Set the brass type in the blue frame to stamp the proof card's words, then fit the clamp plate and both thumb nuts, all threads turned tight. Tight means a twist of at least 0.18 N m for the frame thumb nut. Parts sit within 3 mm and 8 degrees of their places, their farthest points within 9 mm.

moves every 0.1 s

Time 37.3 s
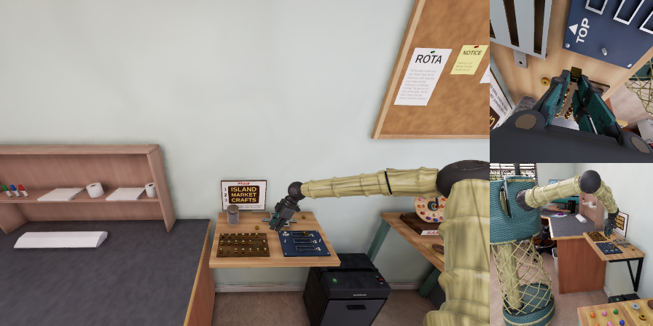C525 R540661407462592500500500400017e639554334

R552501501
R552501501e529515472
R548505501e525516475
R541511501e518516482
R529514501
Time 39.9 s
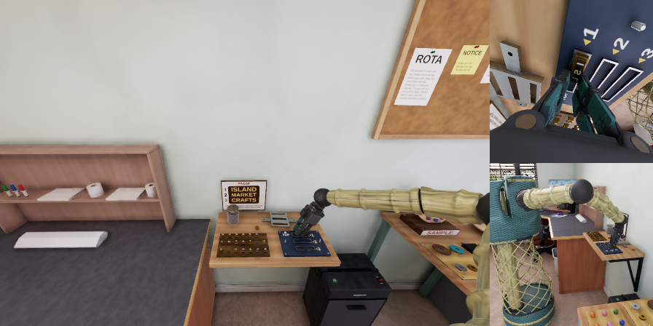C525 R571671408462593500501500400019e655565319

hold
hold
R498495500
R497488500
R489483498
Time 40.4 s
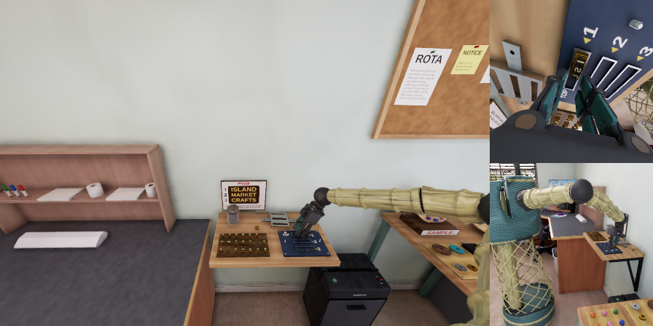C525 R570669408462593500501500400027e655565318

R476482495
R462485494e488487512
R452492492e481487520
R447498491e476486525
R446499491e472485527
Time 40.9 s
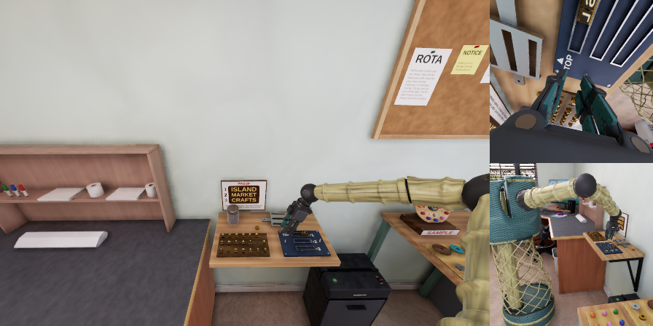C525 R550663405463593500501500400027e647558327

R446499491500500500500e470485527
R446500491e468486527
R446500490e465486527
R446499491e463485526
R446499491e462487525
